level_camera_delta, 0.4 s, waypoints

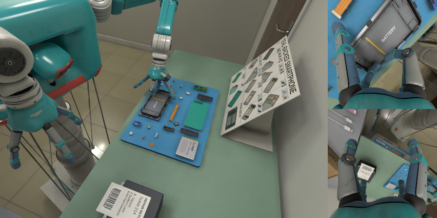R -230 368 256, 0 100 0, 59 0 81, 126, tips 0 -73 123, 72 0 123, 0 72 123, -72 0 123. L -7 557 652, -9 95 -29, -33 -31 -89, 16, tips 0 15 111, 90 0 114, 0 -14 111, -94 0 110. Camera 592, 4 70 71, 100 -6 0

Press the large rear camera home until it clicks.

R500500500 L500510501500500500499t500499500i504500497m500500500r497500497
